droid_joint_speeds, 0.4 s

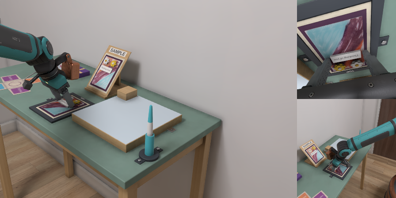R joints -43 13 100 -17 50 45, 661 485 -6, 37 4 -93, -11 99 0, 73. Camera 200 -510 514, 60 68 -43, 76 -65 4

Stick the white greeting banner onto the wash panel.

[0.00, -0.02, -0.03, 0.01, 0.05, -0.02, 0.33]
